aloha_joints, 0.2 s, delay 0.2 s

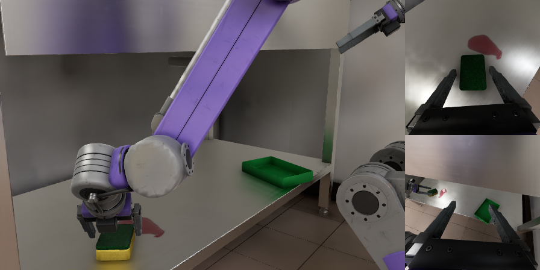R joints 32 0 149 62 55 114, 357 -241 605, 74 32 -59, 26 -95 -18, 80. L joints 26 80 137 50 69 94, 580 350 244, 46 -48 -74, -72 -70 0, 80. Torso joints 21. Camera 9 803 612, 60 -77 -23, -79 -61 1
[0.457, 1.394, 2.393, 0.865, 1.209, 1.645, 1.00, 0.552, 0.007, 2.595, 1.079, 0.966, 1.985, 1.00, 0.021]

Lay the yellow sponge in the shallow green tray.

[0.448, 1.441, 2.381, 0.863, 1.203, 1.651, 0.58, 0.552, 0.007, 2.595, 1.079, 0.965, 1.985, 1.00, 0.021]
